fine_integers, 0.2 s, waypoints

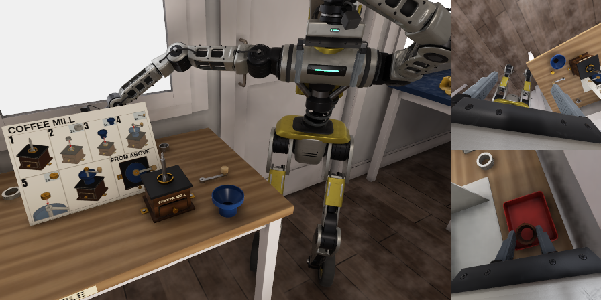R 263 -816 66, 33 -44 -84, -80 -60 0, 41. L 403 -27 442, 0 0 -100, 0 -100 0, 110. Base. Camera 1094 -90 637, -84 -20 -50, -24 97 0
26326,-81574,6620,24928,-12506,7418,4088,40307,-2650,44156,-31415,0,-1,11000,0,0,0

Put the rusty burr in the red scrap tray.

26261,-81467,6751,24936,-12512,7421,3111,40210,-2688,44140,-31415,1,-1,11000,-62,-1,4
